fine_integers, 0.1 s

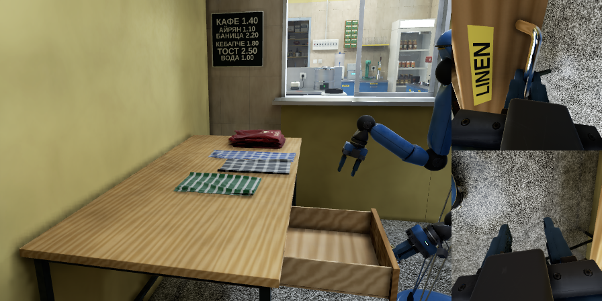R 460 -200 861, 30 1 -95, 95 0 30, 50. L 320 208 693, 78 -1 -63, -63 -1 -78, 12. Base. Camera 610 1436 1359, 23 -94 -25, -97 -23 -2
45966,-20026,86135,20591,20639,3325,4981,31976,20835,69252,-16997,16898,-8160,1197,0,0,0

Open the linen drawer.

45664,-20009,86336,20566,20615,3359,4981,29909,21101,68992,-17102,17177,-7800,0,0,0,0
